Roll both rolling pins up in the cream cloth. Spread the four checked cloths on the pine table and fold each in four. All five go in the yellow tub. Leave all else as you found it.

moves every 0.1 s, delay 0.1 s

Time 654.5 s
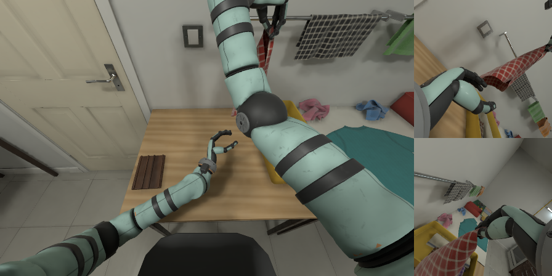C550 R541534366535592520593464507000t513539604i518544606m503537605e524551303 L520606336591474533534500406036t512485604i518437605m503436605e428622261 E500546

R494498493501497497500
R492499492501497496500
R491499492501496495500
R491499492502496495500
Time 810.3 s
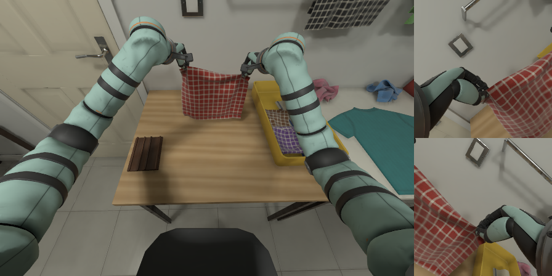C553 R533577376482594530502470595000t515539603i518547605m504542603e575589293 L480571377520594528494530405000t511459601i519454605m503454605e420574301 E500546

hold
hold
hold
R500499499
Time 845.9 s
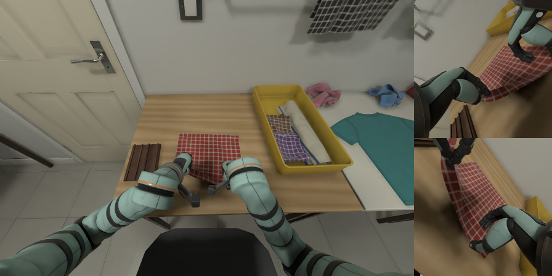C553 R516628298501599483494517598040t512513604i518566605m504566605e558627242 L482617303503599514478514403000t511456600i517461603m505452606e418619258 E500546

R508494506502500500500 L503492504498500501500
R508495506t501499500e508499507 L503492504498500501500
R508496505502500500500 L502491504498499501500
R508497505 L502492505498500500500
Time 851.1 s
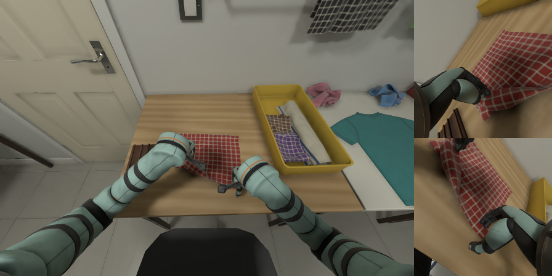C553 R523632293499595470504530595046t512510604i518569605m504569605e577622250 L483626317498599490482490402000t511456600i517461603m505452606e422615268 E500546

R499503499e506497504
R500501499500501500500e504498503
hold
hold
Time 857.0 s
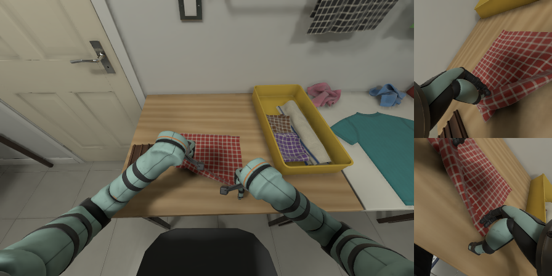C553 R525632292499595470505530595048t512509604i518570606m504570605e583618254 L483626318497599490478490403000t511456600i517461603m505452606e420614269 E500546

R492487506501492500500e503487524 L498498503500508500500
R490488508502490500500e500489521 L499498503500508500500
R489490510502489500500e498491518 L498498503500508500500
R489492510502488501500e497492516 L498498503500509500500
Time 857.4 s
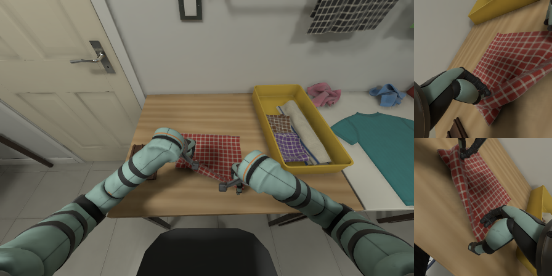C553 R522627295502596471495529596048t512509604i518570605m504570605e585613264 L482626319496599490466489407000t511456600i517461603m505452606e417612271 E500546

R489493509501489501500e498492514 L498498503500509500500
R489495509502490501500e495495511 L498498504500510499500
R488496509502490501500e492500505 L498498505500512499500
R489497507502491501500e490502502 L498498504500511500500
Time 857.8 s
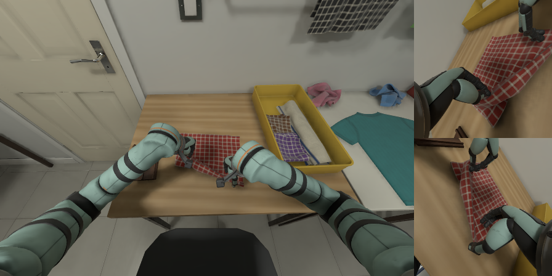C553 R518625299506597475478526594048t512509604i518570605m504570605e584609270 L481626321495599491453490413000t511456600i517462602m505451606e414610272 E500546

R492497505502493500500e492502501 L498498503500508500500t506480487i499513492
R495498503501496500500 L499498502500505500500
hold
L500498499500501500500i499511493
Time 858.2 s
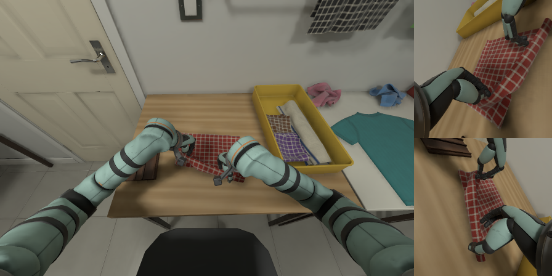C553 R514624302509597477468524592048t512509604i518570605m504570605e581610271 L481625323494599491442489420000t510455600i517464601m505451606e412608273 E500546

hold
L500499499
hold
hold
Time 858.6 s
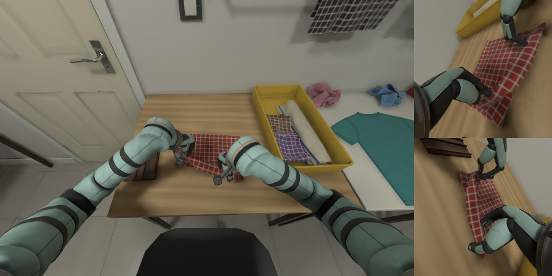C553 R514624303508597477468524592048t512509604i518570605m504570605e581610271 L480625323493599491441489420000t511455600i517464601m506451606e411608273 E500546

hold
R503499498500502500500
R506501497500504500500
R509502496500505500500
R510504496499507500500
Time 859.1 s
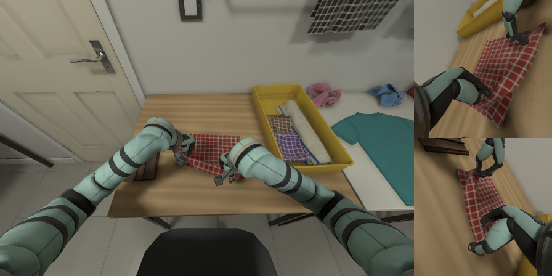C553 R516625302507597477472524593048t512509604i518570605m504570605e582610270 L481625323493599491441489420000t511455600i517464601m506451606e411608273 E500546

R510505496499508500500
R510505497499508500500
R510506497499509499500
R509508497499510499500
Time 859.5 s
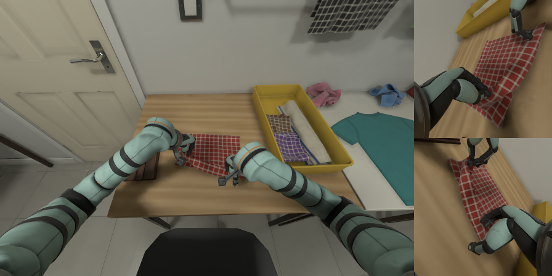C553 R520628301504597474483526595048t512509604i518570605m504570605e585611267 L480625323493599491441489420000t511455600i517464601m506451606e411608273 E500546

R507509498499507500500
R505509498499504500500
R503507499
R501506499
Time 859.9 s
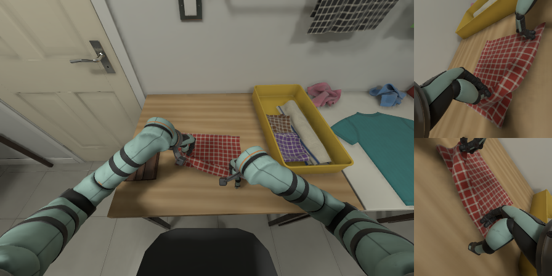C553 R523632300502596473492528596048t512509604i518570605m504570605e587612263 L480625323493599491441489420000t511455600i517464601m506451606e411608273 E500546

hold
hold
hold
hold
R500499499
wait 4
R500499500
hold
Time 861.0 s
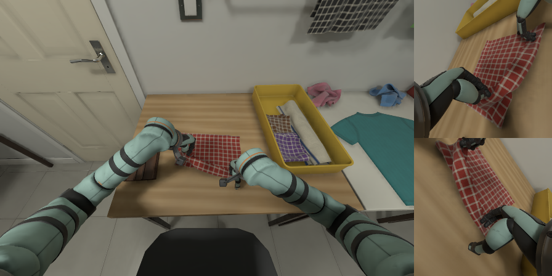C553 R523634300502596473492527596048t512509604i518570605m504570605e587613262 L480625323493599491441489420000t511455600i517464601m506451606e411608273 E500546

R500498501
R500498502
R500499503
R501499504
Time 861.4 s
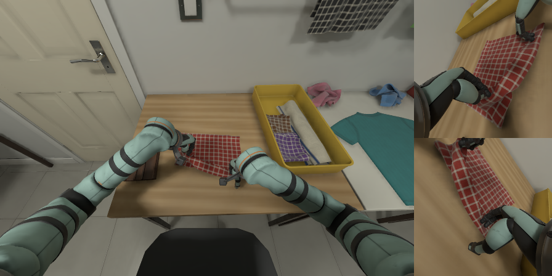C553 R523634301502596473492528596048t512509604i518570605m504570605e587613262 L480625323493599491441489420000t511455600i517464601m506451606e411608273 E500546

R501499504
R500499504
R500499504
R501499505
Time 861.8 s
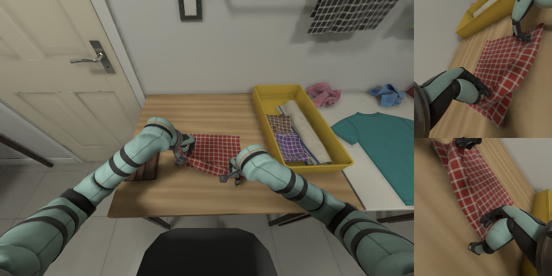C553 R523634303502596473492528596048t512509604i518570605m504570605e587612263 L480625323493599491441489420000t511455600i517464601m506451606e411608273 E500546

R501499506
R500499506
R500499505
R501499504
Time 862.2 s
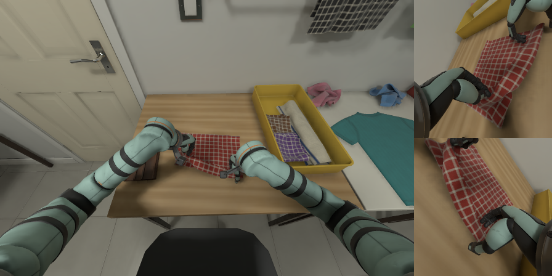C553 R524634306502596472492528596048t512509604i518570605m504570605e587612265 L480625323493599491441489420000t511455600i517464601m506451606e411608273 E500546

R501499503
hold
hold
hold
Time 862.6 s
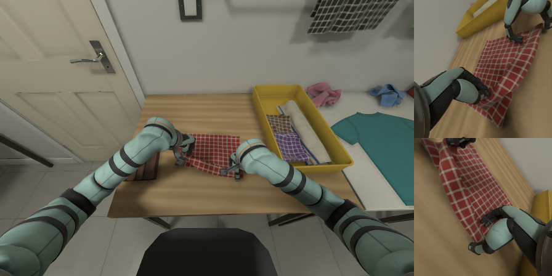C553 R524634308502596473492527596048t512509604i518570605m504570605e587611265 L480625323493599491441489420000t511455600i517464601m506451606e411608273 E500546

L500497499500499500500
Ri500500501 L500495500500498500500
L501493500501498500500
L501493500501497500500
L501493501500497500500
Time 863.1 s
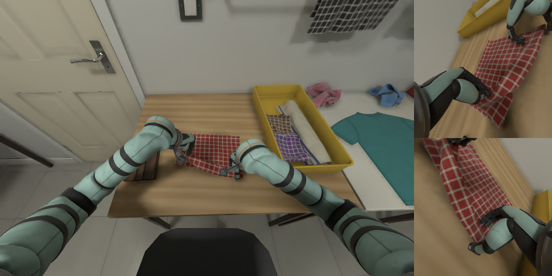C553 R524634308502596473492527596048t512509604i518570606m504570605e587611265 L481624324494599492443490419000t511455600i517464601m506451606e412608274 E500546

L501492501500497500500
L501492501500497500500
L501492501500497500500
L502492501500497500500
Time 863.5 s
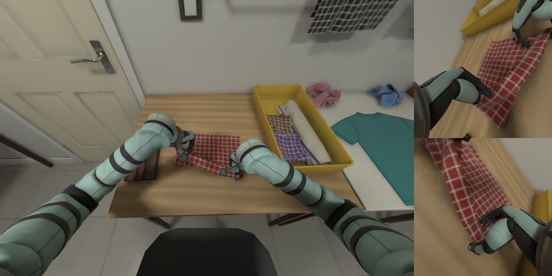C553 R524634308502596473492527596048t512509604i518569606m504570605e587611265 L481621324494599491447489416000t511455600i517464601m506451606e413607276 E500546

Ri499500499 L502492501500497500500
L502493502500497500500
L502493502500496500500
Ri500501500 L502492502500496500500
